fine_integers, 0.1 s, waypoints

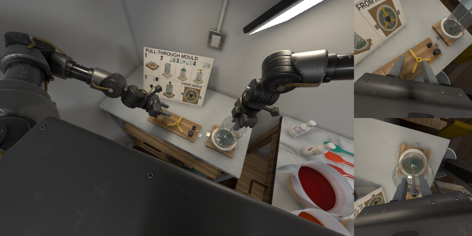R 460 -121 200, 0 0 -100, -95 -33 1, 30. L 454 210 140, 40 -53 -75, -80 -60 0, 45. Base. Head 21 59. Camera 113 25 706, 48 19 -86, 36 -93 0
45978,-12124,19978,25527,-18217,-30,3038,45447,20987,14001,23910,-11908,9069,4541,0,0,0,3707,10309

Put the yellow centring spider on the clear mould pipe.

45997,-12107,21614,25535,-18213,-26,3038,45232,20556,14248,24482,-11296,8952,4541,-2,1,7,3724,10283
